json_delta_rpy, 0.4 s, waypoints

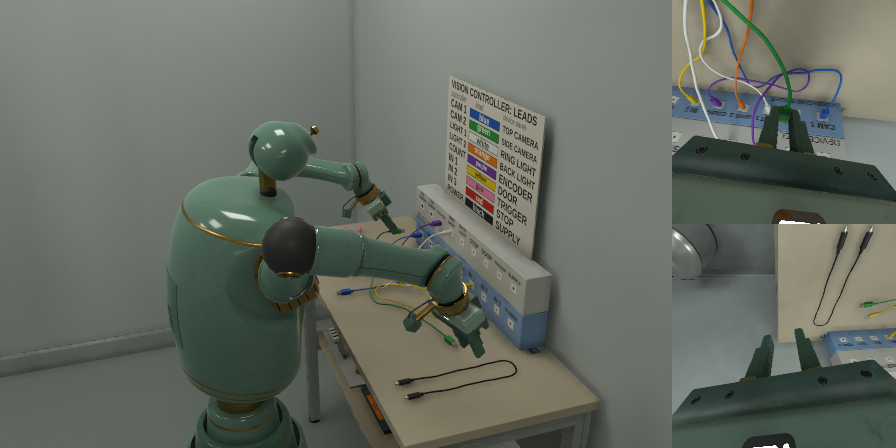R 408 -428 1018, 41 10 -90, -24 97 0, 31. L 535 322 928, 55 -13 -83, 21 98 -1, 15. Base. Camera -135 -1414 1766, 25 88 -40, 96 -28 -3

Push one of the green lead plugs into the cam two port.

{"right": {"position": {"x": 0.9, "y": -0.6, "z": -0.7}, "rotation": {"roll": 0.0, "pitch": 0.1, "yaw": 0.0}}, "left": {"position": {"x": 70.5, "y": 15.2, "z": -58.0}, "rotation": {"roll": 0.2, "pitch": -0.3, "yaw": 12.1}, "grip": 0.00}, "base": {"forward": 0.2, "left": 0.0, "turn_left": 0.0}}
